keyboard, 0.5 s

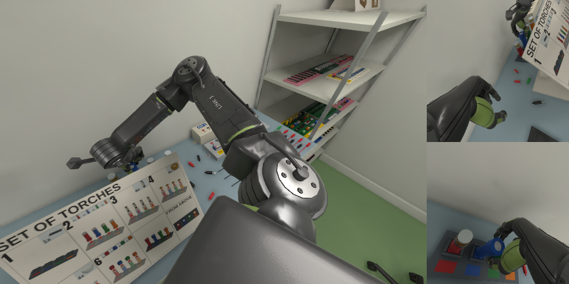R -312 499 366, 2 100 0, -30 0 95, 42, tips 15 18 124, 23 75 125, 6 75 125, -10 41 60, -22 40 55. L -556 391 25, 0 100 0, -2 0 -100, 13, tips 15 -27 124, 15 -66 125, 7 -44 74, -10 -40 66, -21 -39 60. Base. Head -59 44. Camera 623, 0 70 72, 100 0 0

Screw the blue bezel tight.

R> a2 r1 q24 x1 ring 0 0 3 little 0 0 3 L> w1 x1
